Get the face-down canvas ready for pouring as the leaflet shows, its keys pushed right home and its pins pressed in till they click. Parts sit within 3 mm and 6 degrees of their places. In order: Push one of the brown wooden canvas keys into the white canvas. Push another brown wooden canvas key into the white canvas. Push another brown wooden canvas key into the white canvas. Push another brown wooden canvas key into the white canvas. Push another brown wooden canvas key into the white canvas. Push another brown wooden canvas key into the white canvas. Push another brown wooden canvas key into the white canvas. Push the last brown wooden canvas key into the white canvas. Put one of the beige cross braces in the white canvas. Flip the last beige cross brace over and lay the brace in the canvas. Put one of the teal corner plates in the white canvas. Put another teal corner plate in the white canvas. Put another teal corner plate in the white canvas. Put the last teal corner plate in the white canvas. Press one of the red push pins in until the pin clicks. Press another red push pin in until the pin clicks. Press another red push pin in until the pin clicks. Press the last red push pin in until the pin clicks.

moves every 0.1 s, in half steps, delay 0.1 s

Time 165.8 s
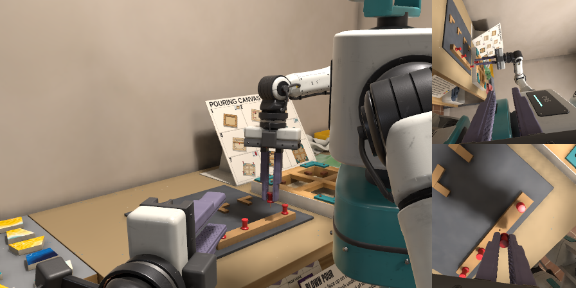C513 R537592506496599489594500466014e607519546 L502550380532500595499400500030e550577306

R578496538e603468469
R583498542500498500500e607470454
R584500546
R586500545
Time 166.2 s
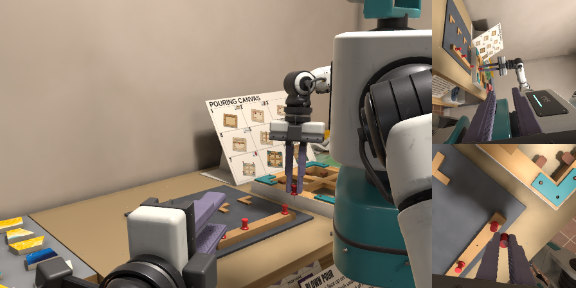C513 R554592515495599488594501467014e630512537 L502550380532500595499400500030e550578306

R588500541
R589502535500498497500
R577508526e564480435
R563514519
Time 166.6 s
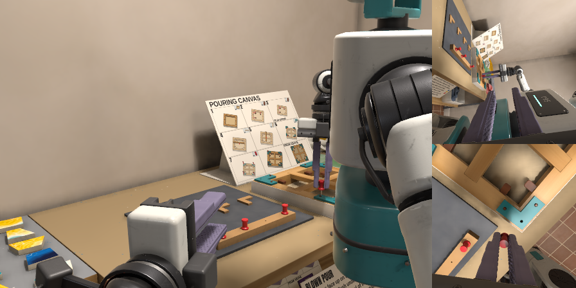C513 R573592523496599488595500467014e647505522 L502550380532500595499400500030e550578306

R540516511
R521514505
R506508501
hold
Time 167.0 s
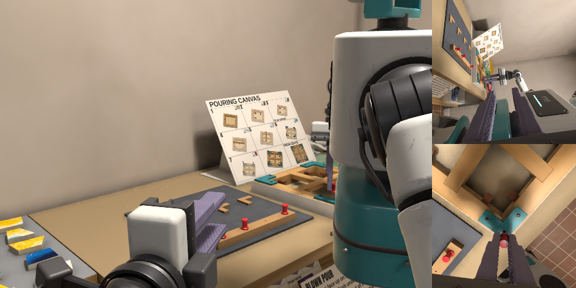C513 R578595524497599488595500467014e650504517 L502550380532500595499400500030e550578306

hold
R500500500
hold
R500506500500500503500
R498510501
